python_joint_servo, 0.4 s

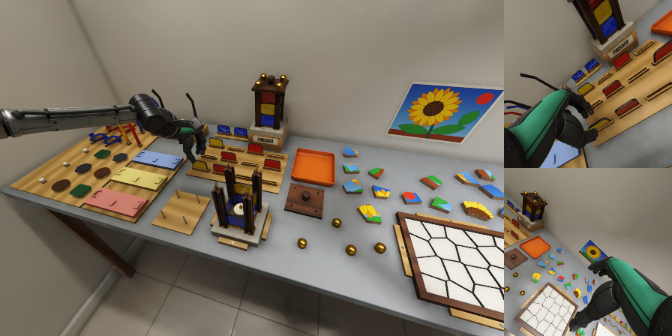R joints 127 80 -66 109 -87 104 -151, 408 -364 418, 1 0 -100, 100 -1 1, 96, tips 15 -12 123, 21 106 124, 4 106 125, -13 107 122, -28 104 102. L joints 115 56 -120 94 74 -41 40, 617 268 70, 0 0 -100, -99 14 0, 27, tips 15 -26 125, 24 -68 125, 7 -67 125, -10 -40 66, -22 -39 59. Torso joints 209. Base. Head 9 33. Camera 161 13 462, 72 13 -68, 15 -99 -3
right.servo_j([2.224, 1.403, -1.154, 1.902, -1.519, 1.821, -2.634])
right.gripper.move(0.096)
right.move_thumb(0.015, -0.012, 0.123)
right.move_index(0.021, 0.106, 0.124)
right.move_middle(0.004, 0.106, 0.125)
right.move_ring(-0.013, 0.107, 0.122)
right.move_little(-0.028, 0.104, 0.102)
left.servo_j([2.010, 0.981, -2.095, 1.640, 1.286, -0.717, 0.697])
left.gripper.move(0.027)
left.move_thumb(0.015, -0.026, 0.125)
left.move_index(0.024, -0.068, 0.125)
left.move_middle(0.007, -0.067, 0.125)
left.move_ring(-0.010, -0.040, 0.066)
left.move_little(-0.022, -0.039, 0.059)
torso.move(0.209)
base.move(0.000, 0.000, 0.000)
head.move(0.151, 0.581)

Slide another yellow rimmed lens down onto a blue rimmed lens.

left.servo_j([1.989, 0.972, -2.097, 1.633, 1.263, -0.699, 0.712])
left.gripper.move(0.016)
left.move_thumb(0.015, -0.033, 0.125)
left.move_index(0.024, -0.063, 0.125)
left.move_middle(0.007, -0.062, 0.125)
left.move_ring(-0.010, -0.040, 0.065)
left.move_little(-0.021, -0.040, 0.059)
